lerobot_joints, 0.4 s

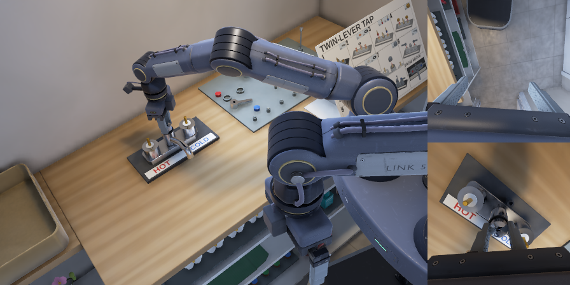R joints 12 58 -56 57 33 67 157, 513 -554 107, 1 0 -100, -51 -86 0, 31. L joints -27 17 -3 85 -17 87 27, 427 127 382, 0 0 -100, 0 100 0, 110. Torso joints 570. Base. Camera 591 428 974, -15 -69 -71, -93 35 -14
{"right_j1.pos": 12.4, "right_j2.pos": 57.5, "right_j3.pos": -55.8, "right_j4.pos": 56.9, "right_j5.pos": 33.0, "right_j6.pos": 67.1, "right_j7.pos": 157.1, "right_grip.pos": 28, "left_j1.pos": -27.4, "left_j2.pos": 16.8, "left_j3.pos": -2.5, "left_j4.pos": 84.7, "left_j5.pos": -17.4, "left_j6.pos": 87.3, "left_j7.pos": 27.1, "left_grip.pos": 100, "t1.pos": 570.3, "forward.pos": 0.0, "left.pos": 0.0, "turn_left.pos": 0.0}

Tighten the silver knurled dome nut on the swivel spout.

{"right_j1.pos": 12.9, "right_j2.pos": 57.2, "right_j3.pos": -54.6, "right_j4.pos": 56.6, "right_j5.pos": 31.9, "right_j6.pos": 67.0, "right_j7.pos": 151.7, "right_grip.pos": 42, "left_j1.pos": -27.4, "left_j2.pos": 16.9, "left_j3.pos": -2.5, "left_j4.pos": 84.7, "left_j5.pos": -17.4, "left_j6.pos": 87.3, "left_j7.pos": 27.1, "left_grip.pos": 100, "t1.pos": 570.3, "forward.pos": 0.0, "left.pos": 0.0, "turn_left.pos": 0.0}
